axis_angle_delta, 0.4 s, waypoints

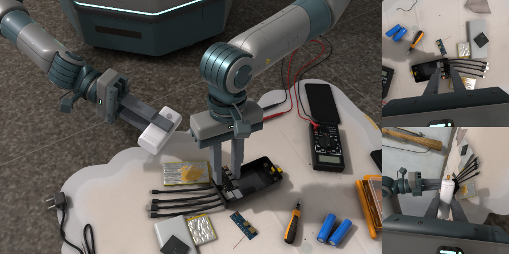R 602 235 113, 25 94 -26, -6 -25 -97, 32. L 657 383 78, 15 10 -98, 58 -81 0, 31. Camera 1084 409 737, -62 -15 -77, -24 97 0

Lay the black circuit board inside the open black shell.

right position: 0.0 0.0 0.0; gripper: 2.2
left position: -1.2 1.4 -2.3; rotation: 0.07 0.03 1.00 5.5; gripper: 0.0
